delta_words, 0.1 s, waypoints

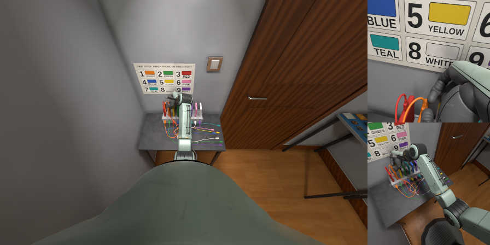R -109 692 663, -50 86 8, 11 -3 99, 5, tips 24 39 128, 24 72 130, 8 54 76, -13 52 67. Base. Camera 1644, 0 82 58, 100 0 0

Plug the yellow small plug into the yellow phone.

R right 12 up 12 near 1 tipnear 1 open 1t499501500i500501500m500498508r500497507 B500500500
